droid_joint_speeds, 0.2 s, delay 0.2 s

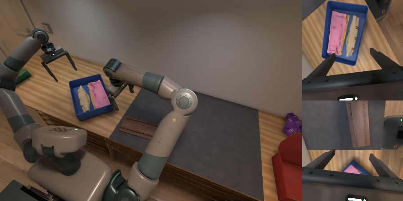R joints 128 15 -88 103 -63 92 10, 483 21 1128, 20 0 -98, -96 18 -20, 128. L joints 130 67 -99 86 116 -112 -84, 519 485 1128, 4 -22 -98, -93 35 -12, 128. Torso joints 569. Base. Camera -41 -351 1820, 63 25 -74, 40 -92 3

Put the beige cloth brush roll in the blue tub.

done
